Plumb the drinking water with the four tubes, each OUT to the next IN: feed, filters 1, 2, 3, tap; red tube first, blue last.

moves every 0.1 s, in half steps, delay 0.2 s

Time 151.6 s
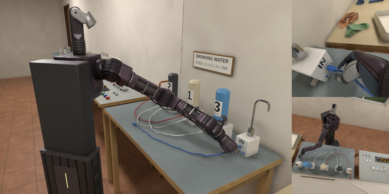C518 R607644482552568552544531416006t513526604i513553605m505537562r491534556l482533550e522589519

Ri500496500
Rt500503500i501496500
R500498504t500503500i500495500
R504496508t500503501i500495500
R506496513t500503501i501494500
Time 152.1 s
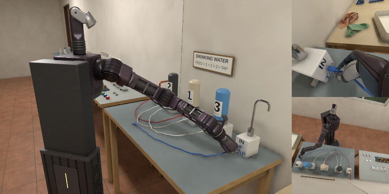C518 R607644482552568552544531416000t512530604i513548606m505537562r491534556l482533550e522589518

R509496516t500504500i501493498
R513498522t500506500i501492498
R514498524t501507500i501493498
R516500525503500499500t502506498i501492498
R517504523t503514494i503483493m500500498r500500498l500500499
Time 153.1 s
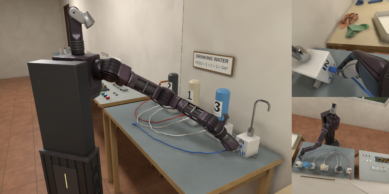C518 R609643483552568551543531415000t510537604i513546606m505537559r491534554l482533548e523588518

R508504524r500500498l500500498
Rm500500497r500500498l500500498
R507504522t505521490e504494500
R503502514t504512494i504480491m500500501l500500501e505494498
R499498504t503497499i501497498m500500505r500500503
R497498503t502486500i499509499l500500503
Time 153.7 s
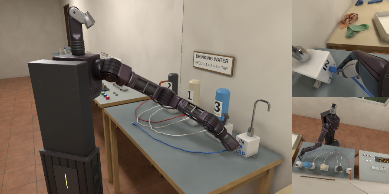C518 R609643483553568551543531415000t511537604i513547606m505537555r492534550l482533545e523587519

R496496505t502484501i499510499m500500505l500500503
R493488502t501486501i500510499m500499503r500500502
R487476495t500494500i500508499m500500502r500500502
R475464487i500504500l500500501
R466458483i500499500l500500501
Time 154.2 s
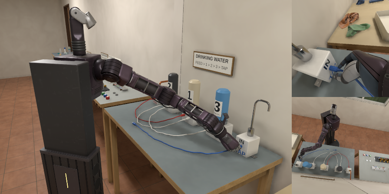C518 R608642483552567552544531416012t513522605i513557605m505536562r492533554l482533549e523586520

R462462482
R465472485
R478484490
hold
hold
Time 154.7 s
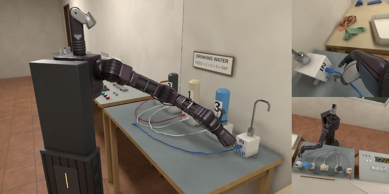C518 R601634479552567552544531416013t513521604i513558605m505537562r492533555l482533550e523585525

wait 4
R498500499
hold
hold
hold
B501501499
B505506494
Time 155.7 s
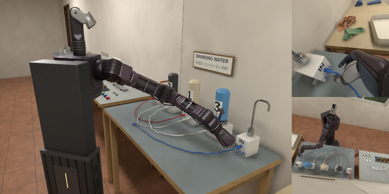C518 R601634479552567553544532416013t513521604i513558605m505537562r492533555l482533550e523585525

B513516485
B522528474
B530538464
B536544457
B540548453
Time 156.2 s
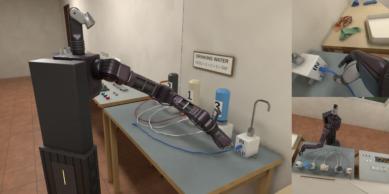C518 R592634476555567549538532413013t513521604i513558605m505537562r492533555l482533550e517585528

B540548452
B538546455
B534541460
B527532469
B517521479
